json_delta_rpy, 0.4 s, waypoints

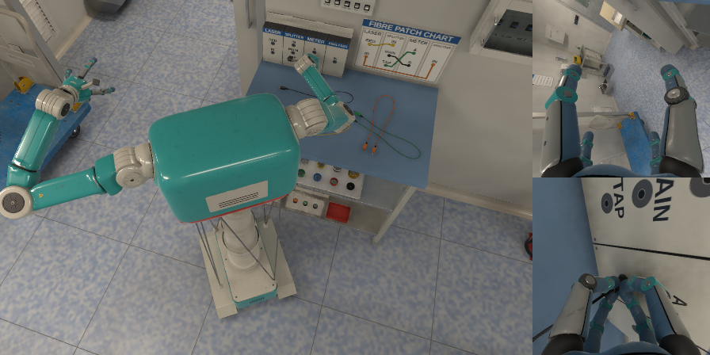R 569 -538 75, 63 -46 -62, -9 -84 53, 3, tips 0 -12 121, 6 0 117, 0 4 117, -14 0 122. L 384 356 428, 80 -37 -47, -54 -79 -30, 126, tips 0 73 123, 73 0 123, 0 -73 123, -73 0 123. Base. Camera -652 70 1364, 47 -14 -87, -30 -95 -1

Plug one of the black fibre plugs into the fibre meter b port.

{"right": {"position": {"x": 6.9, "y": -4.7, "z": -1.5}, "rotation": {"roll": 0.3, "pitch": 0.6, "yaw": 0.0}, "grip": 0.00, "thumb": {"thumb_x": 0.0, "thumb_y": 10.6, "thumb_z": -5.6}, "index": {"index_x": -11.5, "index_y": 0.0, "index_z": -7.6}, "middle": {"middle_x": 0.0, "middle_y": -10.5, "middle_z": -7.0}, "ring": {"ring_x": 17.4, "ring_y": 0.0, "ring_z": -10.5}}, "left": {"position": {"x": -0.3, "y": 0.4, "z": -0.1}, "rotation": {"roll": 0.0, "pitch": -0.1, "yaw": 0.5}}}
